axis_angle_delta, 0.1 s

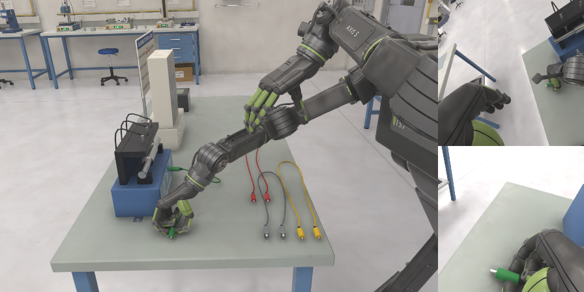R 663 -94 876, 10 43 -90, 97 -24 0, 2, tips 18 33 106, 19 58 107, 6 44 72, -10 40 64, -21 39 58. L 427 -10 1188, 0 0 -100, -100 0 0, 96, tips 15 12 123, 21 -106 124, 4 -106 125, -13 -107 122, -28 -104 102. Base. Camera 670 632 1446, -17 -89 -41, -98 20 -3

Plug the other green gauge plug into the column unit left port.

right position: -0.1 0.0 0.0; rotation: 0.86 -0.36 0.37 0.1; gripper: 0.0; thumb: 0.0 0.1 -0.1; index: 0.0 -0.3 -0.1; middle: 0.0 0.0 -0.3; ring: 0.0 0.0 -0.3; little: 0.1 0.0 -0.1
left position: 0.0 0.0 0.0
